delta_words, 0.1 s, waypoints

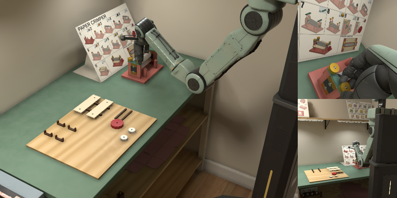R -24 976 1822, 0 100 0, -3 0 100, 13, tips 15 41 147, 32 73 150, 7 73 150, -13 51 68. Base. Camera 1099, 1 55 83, 100 -3 0

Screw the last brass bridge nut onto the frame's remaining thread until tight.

R left 2 near 2 cw 19 close 13t512535484i496480492m500481491r500500501 B500500500
